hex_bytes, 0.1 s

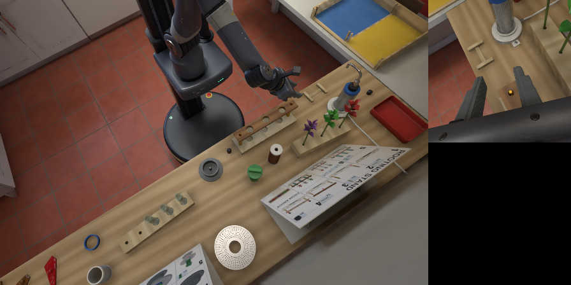R 227 807 554, 68 71 19, 28 0 -96, 40. Base. Camera 1815, -9 91 40, 100 10 0

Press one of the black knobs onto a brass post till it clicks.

8D275588478082D87FA3A800800800
